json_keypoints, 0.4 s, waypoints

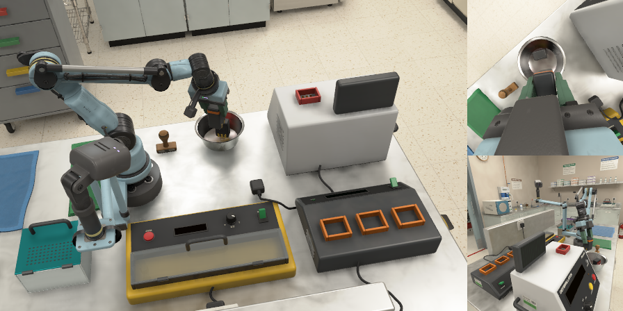R 261 92 165, 16 31 -94, 89 -46 0, 41. Camera 187 -944 1046, 8 69 -72, 99 -16 -5
{"arm": {"points": [241.0, 54.3, 277.0, 233.6, 106.0, 164.7, 287.8, 78.0, 164.8]}}

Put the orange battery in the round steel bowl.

{"arm": {"points": [240.1, 71.1, 231.1, 248.7, 114.3, 118.9, 267.8, 105.3, 118.9]}}
